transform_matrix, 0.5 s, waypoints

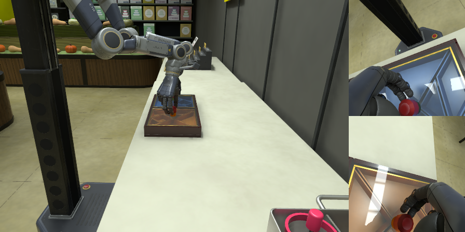R 473 -86 82, 11 23 -97, -41 -87 -26, 35, tips 15 22 124, 24 72 126, 6 72 125, -10 41 61, -22 40 55. L 472 143 81, 24 9 -97, 91 32 26, 35, tips 15 -22 124, 23 -71 125, 6 -72 125, -10 -41 61, -21 -40 56. Base. Camera 502 -1108 445, -2 93 -36, 100 3 1
right matrix: 0.904 -0.412 0.111 0.473 -0.427 -0.874 0.231 -0.086 0.002 -0.256 -0.967 0.082; gripper: 0.035; thumb: 0.015 0.022 0.124; index: 0.024 0.072 0.126; middle: 0.006 0.072 0.125; ring: -0.010 0.041 0.061; little: -0.022 0.040 0.055
left matrix: -0.334 0.910 0.244 0.472 0.942 0.323 0.088 0.143 0.001 0.260 -0.966 0.081; gripper: 0.035; thumb: 0.015 -0.022 0.124; index: 0.023 -0.071 0.125; middle: 0.006 -0.072 0.125; ring: -0.010 -0.041 0.061; little: -0.021 -0.040 0.056
base: 0.000 0.000 0.000

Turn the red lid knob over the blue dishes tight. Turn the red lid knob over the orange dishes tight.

right matrix: 0.768 0.619 -0.165 0.474 0.640 -0.742 0.197 -0.088 -0.001 -0.257 -0.966 0.082; gripper: 0.036; index: 0.024 0.073 0.126; ring: -0.010 0.041 0.065; little: -0.022 0.040 0.058
left matrix: -0.994 0.110 0.027 0.471 0.114 0.960 0.257 0.141 0.002 0.258 -0.966 0.082; thumb: 0.015 -0.021 0.124; index: 0.023 -0.072 0.125; ring: -0.010 -0.041 0.064; little: -0.021 -0.039 0.059
